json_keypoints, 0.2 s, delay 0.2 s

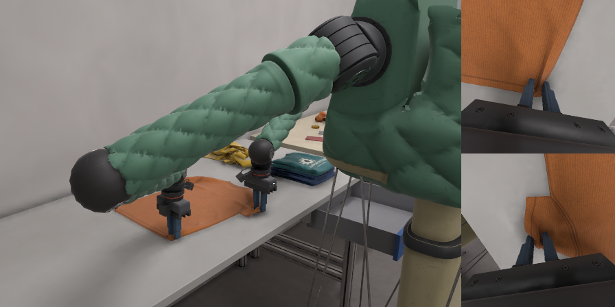R 476 -40 815, 0 0 -100, 100 -6 0, 19. L 566 288 814, 0 0 -100, -100 7 0, 17. Base. Camera -353 1113 1473, 61 -73 -31, -77 -64 0
{"right": {"points": [475.8, -39.2, 935.0, 456.9, -38.5, 814.9, 495.4, -41.0, 815.0]}, "left": {"points": [565.9, 288.0, 934.2, 547.8, 289.1, 814.1, 584.6, 286.5, 814.2]}, "base": [0.0, 0.0, 0.000]}

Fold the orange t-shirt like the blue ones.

{"right": {"points": [481.4, -39.6, 932.9, 467.0, -39.3, 813.0, 494.7, -41.2, 812.9]}, "left": {"points": [571.4, 288.4, 931.6, 557.2, 288.9, 811.7, 584.3, 286.9, 811.5]}}
